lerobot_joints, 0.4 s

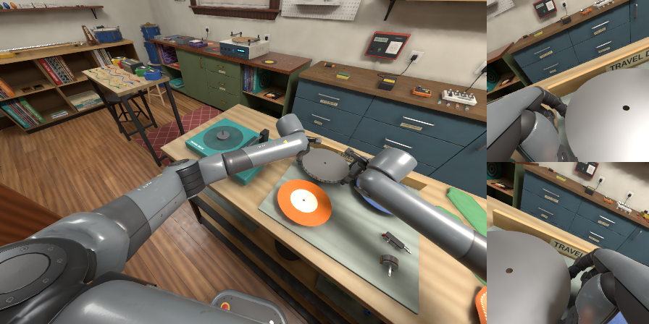R joints 26 66 -38 116 32 -71 88, 603 -280 35, 12 20 -97, 85 -52 0, 37, tips 15 10 124, 27 83 125, 6 44 75, -13 40 67. L joints 61 16 -56 73 40 -60 52, 675 -114 34, -7 -23 -97, -96 28 0, 36, tips 15 -10 123, 27 -83 125, 6 -44 75, -13 -40 67. Torso joints 610. Base. Camera 129 18 516, 68 16 -72, 23 -97 0
{"right_j1.pos": 26.0, "right_j2.pos": 66.2, "right_j3.pos": -37.7, "right_j4.pos": 116.2, "right_j5.pos": 32.1, "right_j6.pos": -71.3, "right_j7.pos": 88.2, "right_grip.pos": 39, "right_thumb_x.pos": 14.5, "right_thumb_y.pos": 9.7, "right_thumb_z.pos": 123.8, "right_index_x.pos": 26.8, "right_index_y.pos": 82.8, "right_index_z.pos": 125.0, "right_middle_x.pos": 5.6, "right_middle_y.pos": 43.8, "right_middle_z.pos": 74.9, "right_ring_x.pos": -13.1, "right_ring_y.pos": 40.2, "right_ring_z.pos": 66.6, "left_j1.pos": 61.0, "left_j2.pos": 15.6, "left_j3.pos": -55.5, "left_j4.pos": 72.9, "left_j5.pos": 40.0, "left_j6.pos": -60.3, "left_j7.pos": 52.4, "left_grip.pos": 38, "left_thumb_x.pos": 15.0, "left_thumb_y.pos": -10.3, "left_thumb_z.pos": 123.3, "left_index_x.pos": 26.8, "left_index_y.pos": -82.7, "left_index_z.pos": 124.9, "left_middle_x.pos": 5.6, "left_middle_y.pos": -43.7, "left_middle_z.pos": 74.9, "left_ring_x.pos": -13.1, "left_ring_y.pos": -40.4, "left_ring_z.pos": 66.7, "t1.pos": 609.9, "forward.pos": 0.0, "left.pos": 0.0, "turn_left.pos": 0.0}

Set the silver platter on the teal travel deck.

{"right_j1.pos": 29.8, "right_j2.pos": 67.2, "right_j3.pos": -36.9, "right_j4.pos": 118.3, "right_j5.pos": 35.7, "right_j6.pos": -74.7, "right_j7.pos": 88.3, "right_grip.pos": 38, "right_thumb_x.pos": 17.5, "right_thumb_y.pos": 9.7, "right_thumb_z.pos": 123.8, "right_index_x.pos": 26.5, "right_index_y.pos": 82.0, "right_index_z.pos": 124.9, "right_middle_x.pos": 5.6, "right_middle_y.pos": 43.8, "right_middle_z.pos": 73.9, "right_ring_x.pos": -13.1, "right_ring_y.pos": 40.2, "right_ring_z.pos": 65.5, "left_j1.pos": 62.8, "left_j2.pos": 17.0, "left_j3.pos": -53.4, "left_j4.pos": 76.3, "left_j5.pos": 41.8, "left_j6.pos": -64.0, "left_j7.pos": 52.3, "left_grip.pos": 37, "left_thumb_x.pos": 17.8, "left_thumb_y.pos": -10.1, "left_thumb_z.pos": 123.9, "left_index_x.pos": 26.8, "left_index_y.pos": -80.6, "left_index_z.pos": 124.9, "left_middle_x.pos": 5.6, "left_middle_y.pos": -43.7, "left_middle_z.pos": 73.9, "left_ring_x.pos": -13.1, "left_ring_y.pos": -40.4, "left_ring_z.pos": 65.7, "t1.pos": 609.1, "forward.pos": 0.0, "left.pos": 0.0, "turn_left.pos": 0.0}
